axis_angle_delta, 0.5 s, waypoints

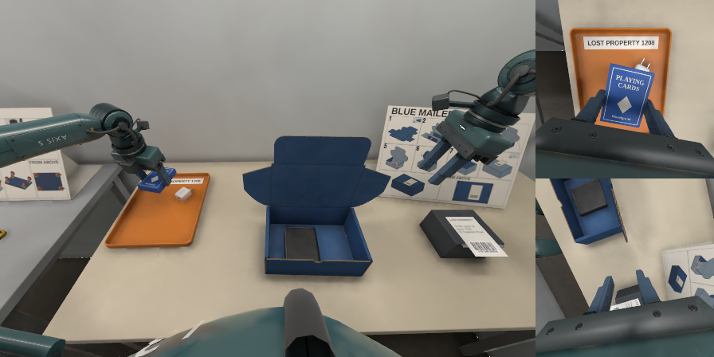R 509 -301 237, 0 22 -98, 100 2 0, 40. L 514 403 121, 17 0 -99, -7 -100 -1, 66. Base. Camera 112 12 534, 73 10 -67, 14 -99 0

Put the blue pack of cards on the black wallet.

right position: 0.0 0.0 0.0
left position: -10.3 -16.6 0.3; rotation: -0.02 0.04 1.00 4.4; gripper: 6.3
base: 0.0 0.0 0.0
